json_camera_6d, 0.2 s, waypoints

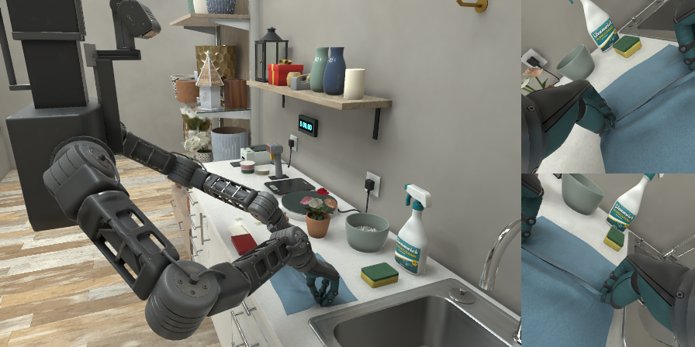R 166 340 994, 1 94 34, 96 -10 26, 0, tips 15 37 124, 22 50 125, 2 47 124, -12 47 122. L 114 280 1164, 0 95 32, -96 9 -26, 0, tips 14 -37 125, 21 -49 125, 4 -49 126, -13 -47 122. Base. Camera 1571, 0 -94 -33
{"right": {"position": [0.166, 0.340, 0.994], "rotation": [-0.278, -0.320, 0.906, 0.960, -0.100, 0.260], "gripper": 0.000, "thumb": [0.015, 0.037, 0.124], "index": [0.022, 0.050, 0.125], "middle": [0.002, 0.047, 0.124], "ring": [-0.012, 0.047, 0.122]}, "left": {"position": [0.114, 0.280, 1.164], "rotation": [0.276, 0.308, -0.911, -0.961, 0.092, -0.260], "gripper": 0.000, "thumb": [0.014, -0.037, 0.125], "index": [0.021, -0.049, 0.125], "middle": [0.004, -0.049, 0.126], "ring": [-0.013, -0.047, 0.122]}, "base": [0.000, 0.000, 0.000]}

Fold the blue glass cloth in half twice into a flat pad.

{"right": {"position": [0.167, 0.333, 0.992], "rotation": [-0.291, -0.315, 0.903, 0.956, -0.124, 0.265], "gripper": 0.000, "thumb": [0.019, 0.069, 0.109], "index": [0.018, 0.030, 0.115], "middle": [0.005, 0.040, 0.120], "ring": [-0.012, 0.048, 0.122]}, "left": {"position": [0.112, 0.273, 1.162], "rotation": [0.292, 0.311, -0.904, -0.956, 0.118, -0.269], "gripper": 0.000, "thumb": [0.019, -0.072, 0.109], "index": [0.019, -0.029, 0.115], "middle": [0.005, -0.039, 0.120], "ring": [-0.013, -0.047, 0.122]}, "base": [0.000, 0.000, 0.000]}
